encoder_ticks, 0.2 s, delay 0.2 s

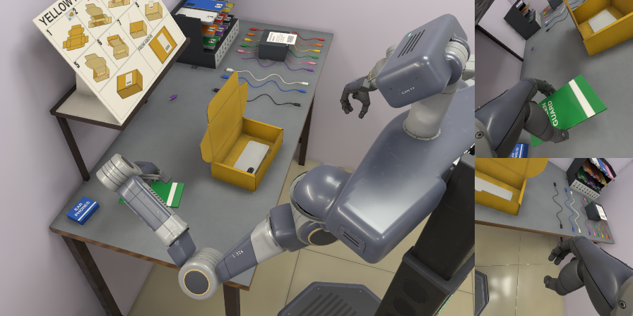R joints 92 98 -75 134 85 -74 46, 338 -270 143, -14 0 -99, 99 0 -14, 30, tips 15 24 124, 24 70 125, 6 70 125, -10 40 66, -21 39 60. L joints 54 58 -39 73 68 -95 -49, 539 361 79, 0 0 -100, -69 73 0, 80, tips 15 -2 125, 24 -96 125, 7 -98 126, -10 -40 59, -21 -40 53. Torso joints 539. Base. Camera -202 651 1005, 53 -44 -73, -65 -76 -2
3095,3159,1190,3575,3018,1205,2571,30,15,24,124,24,70,125,6,70,125,-10,40,66,-21,39,60,2663,2702,1601,2874,2819,972,1490,80,15,-2,125,24,-96,125,7,-98,126,-10,-40,59,-21,-40,53,539,0,0,2048

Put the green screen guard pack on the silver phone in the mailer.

3095,3158,1190,3575,3017,1206,2571,30,15,24,124,24,70,125,6,69,125,-10,40,65,-21,39,60,2733,2659,1626,3102,2805,885,1684,65,17,-11,125,23,-89,126,7,-96,126,-10,-42,57,-21,-41,52,539,0,0,2048
